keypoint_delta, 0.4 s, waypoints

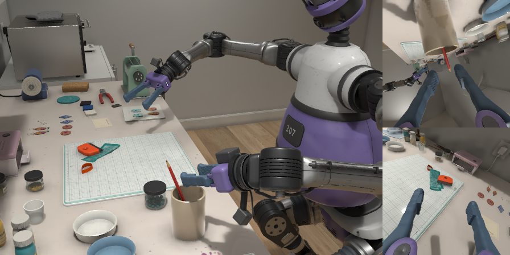R -180 446 1272, -64 44 -63, -70 0 71, 86. L 9 418 733, -66 40 63, -69 0 -72, 34. Camera 570, 0 39 92, 100 0 0

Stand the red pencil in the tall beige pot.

R500500500 L558477441500501501501501501
